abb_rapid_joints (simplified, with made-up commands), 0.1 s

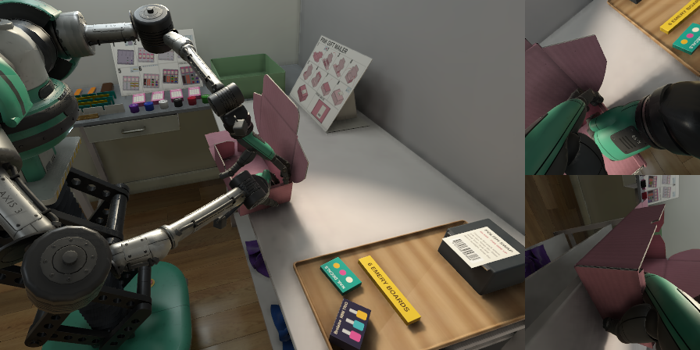R joints 42 45 -55 89 88 -37 -94, 545 -121 800, 61 11 -79, -15 99 3, 7, tips 14 43 124, 19 65 124, 4 65 124, -13 67 121, -28 66 110. L joints 99 2 -112 75 79 -59 80, 496 -120 878, -28 -9 -95, -96 4 28, 96, tips 15 37 107, 22 -130 107, 9 -131 106, -13 -131 104, -31 -124 84. Torso joints 269. Base. Camera 364 -720 1346, 20 78 -59, 96 -27 -3
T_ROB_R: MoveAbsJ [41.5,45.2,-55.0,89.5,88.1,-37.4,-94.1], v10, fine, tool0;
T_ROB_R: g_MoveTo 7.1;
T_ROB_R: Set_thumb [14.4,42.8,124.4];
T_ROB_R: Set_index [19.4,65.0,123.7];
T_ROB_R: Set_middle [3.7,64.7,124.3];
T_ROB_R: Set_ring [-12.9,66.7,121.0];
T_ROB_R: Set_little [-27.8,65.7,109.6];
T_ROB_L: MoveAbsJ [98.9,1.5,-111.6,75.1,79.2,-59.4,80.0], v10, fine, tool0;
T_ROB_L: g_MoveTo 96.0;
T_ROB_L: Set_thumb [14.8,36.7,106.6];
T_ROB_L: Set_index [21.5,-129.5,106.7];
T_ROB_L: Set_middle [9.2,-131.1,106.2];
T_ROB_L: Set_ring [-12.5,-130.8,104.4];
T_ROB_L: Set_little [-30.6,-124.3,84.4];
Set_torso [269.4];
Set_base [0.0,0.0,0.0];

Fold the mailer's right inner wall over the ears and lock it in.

T_ROB_R: MoveAbsJ [40.7,43.8,-55.4,86.8,88.4,-36.3,-97.5], v150, fine, tool0;
T_ROB_R: g_MoveTo 0.0;
T_ROB_R: Set_thumb [16.2,55.4,119.7];
T_ROB_R: Set_index [20.4,63.1,124.0];
T_ROB_R: Set_middle [3.8,64.9,124.4];
T_ROB_R: Set_ring [-12.9,66.5,121.0];
T_ROB_R: Set_little [-27.9,65.5,109.6];
T_ROB_L: MoveAbsJ [96.4,0.3,-110.5,69.5,84.4,-61.2,73.9], v300, fine, tool0;
T_ROB_L: Set_thumb [15.7,36.0,106.4];
T_ROB_L: Set_index [21.2,-129.4,106.9];
T_ROB_L: Set_middle [6.1,-134.1,110.2];
T_ROB_L: Set_ring [-12.4,-131.3,104.8];
T_ROB_L: Set_little [-30.8,-125.5,82.5];
Set_torso [267.9];
Set_base [0.2,0.1,0.0];
